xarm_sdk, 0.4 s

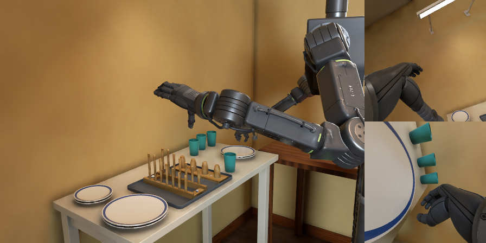R 480 -516 856, 10 -58 -81, 99 -2 14, 18, tips 12 24 104, 18 55 105, 3 55 105, -10 56 102, -23 57 92. L 420 450 1220, 67 -46 -58, -65 1 -76, 81, tips 13 20 98, 18 -99 98, 4 -100 100, -11 -100 96, -24 -97 79. Base. Camera 49 1237 1386, 40 -89 -23, -91 -40 -3
right.set_servo_cartesian([480.3, -515.8, 855.8, 170.1, 34.9, 83.0])
right.set_gripper_position(193)
right.move_thumb(12.2, 23.8, 104.4)
right.move_index(17.9, 54.6, 105.2)
right.move_middle(3.3, 54.8, 104.8)
right.move_ring(-10.5, 55.6, 102.5)
right.move_little(-22.9, 57.4, 92.2)
left.set_servo_cartesian([420.0, 450.4, 1219.5, -127.4, -17.2, -112.0])
left.set_gripper_position(850)
left.move_thumb(12.5, 20.5, 97.9)
left.move_index(17.9, -99.3, 97.8)
left.move_middle(3.6, -99.6, 99.6)
left.move_ring(-10.6, -99.9, 96.3)
left.move_little(-23.8, -97.0, 78.9)
base.move(0.0, 0.0, 0.0)

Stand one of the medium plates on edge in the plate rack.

right.set_servo_cartesian([482.3, -503.4, 833.6, 169.7, 35.2, 82.7])
right.set_gripper_position(191)
right.move_thumb(12.1, 23.7, 104.4)
right.move_index(17.9, 54.6, 104.7)
right.move_middle(3.7, 55.0, 105.4)
right.move_little(-22.8, 57.2, 92.2)
left.set_servo_cartesian([420.2, 450.2, 1219.5, -127.4, -17.2, -112.0])
left.move_index(18.0, -99.6, 97.6)
left.move_ring(-10.6, -100.7, 95.9)
left.move_little(-23.3, -97.5, 78.3)
base.move(0.1, 0.0, 0.0)
